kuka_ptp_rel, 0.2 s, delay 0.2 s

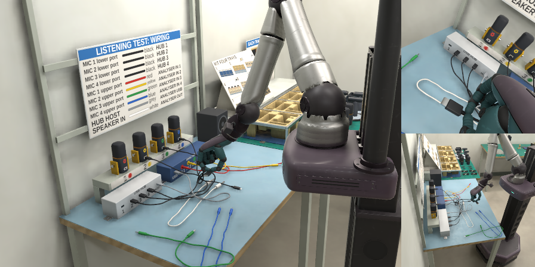R joints 60 44 37 138 -2 -25 -25, 398 -59 143, 1 19 -98, 99 -12 -1, 0, tips 17 38 106, 19 52 109, 7 45 63, -11 43 56, -22 42 51. Torso joints 774. Base. Camera 87 1087 729, 26 -90 -35, -96 -27 -4

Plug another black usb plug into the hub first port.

PTP_REL {A1 -10.62, A2 2.46, A3 -0.03, A4 -5.53, A5 19.45, A6 -5.80, A7 -0.02}
